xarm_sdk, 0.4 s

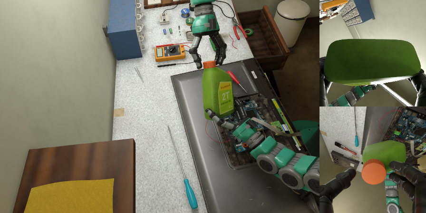R 753 -24 333, 1 67 -75, -90 -32 -30, 58, tips 0 -38 146, 12 37 146, -12 37 146. L 728 71 206, 53 -82 20, 72 57 40, 110, tips 0 63 146, 12 -63 147, -12 -65 147. Camera 904 526 939, 4 -56 -83, -99 10 -12
right.set_servo_cartesian([753.5, -24.4, 332.9, -158.2, 36.6, -57.0])
right.set_gripper_position(389)
right.move_thumb(0.0, -38.2, 145.6)
right.move_index(11.5, 36.6, 146.4)
right.move_middle(-11.5, 36.6, 146.4)
left.set_servo_cartesian([727.8, 71.2, 205.8, 63.2, 63.6, 8.6])
left.set_gripper_position(741)
left.move_thumb(0.0, 62.9, 146.3)
left.move_index(11.5, -63.0, 147.1)
left.move_middle(-11.5, -65.2, 146.7)

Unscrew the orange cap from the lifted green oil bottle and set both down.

right.set_servo_cartesian([753.5, -24.4, 332.8, -158.2, 36.6, -57.0])
right.set_gripper_position(315)
right.move_thumb(0.0, -33.2, 145.6)
right.move_index(11.5, 31.6, 146.4)
right.move_middle(-11.5, 31.6, 146.4)
left.set_servo_cartesian([727.8, 71.2, 206.0, 63.0, 63.6, 8.4])
left.set_gripper_position(641)
left.move_thumb(0.0, 26.9, 146.3)
left.move_index(11.5, -30.0, 148.1)
left.move_middle(-11.5, -30.2, 148.7)
